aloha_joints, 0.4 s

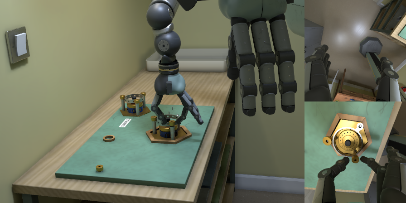R joints 86 50 -113 118 -69 -13 -15, 410 -239 87, -1 0 -100, -99 15 1, 27, tips 0 -24 145, 23 81 144, 0 21 147, -23 86 142. L joints 0 131 4 126 -66 34 -135, 379 412 382, 0 0 -100, 0 -100 0, 126, tips 0 76 145, 23 -74 147, 0 -74 147, -23 -74 147. Torso joints 856. Base. Camera 543 924 540, -6 -95 -32, -99 9 -6
[0.003, 2.279, 0.067, 2.202, -1.147, 0.591, -2.356, 1.00, 0.000, 0.076, 0.145, 0.023, -0.074, 0.147, 0.000, -0.074, 0.147, -0.023, -0.074, 0.147, 1.509, 0.867, -1.964, 2.062, -1.201, -0.234, -0.261, 0.21, 0.000, -0.024, 0.145, 0.023, 0.081, 0.144, 0.000, 0.021, 0.147, -0.023, 0.086, 0.142, 0.856, 0.000, 0.000, 0.000]

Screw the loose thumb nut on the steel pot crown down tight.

[-0.001, 2.275, 0.064, 2.205, -1.143, 0.582, -2.353, 1.00, 0.000, 0.076, 0.145, 0.023, -0.074, 0.147, 0.000, -0.074, 0.147, -0.023, -0.074, 0.147, 1.537, 0.869, -1.967, 2.080, -1.213, -0.215, -0.243, 0.20, 0.000, -0.023, 0.145, 0.023, 0.095, 0.135, 0.000, 0.021, 0.147, -0.023, 0.095, 0.135, 0.860, 0.000, 0.000, 0.000]
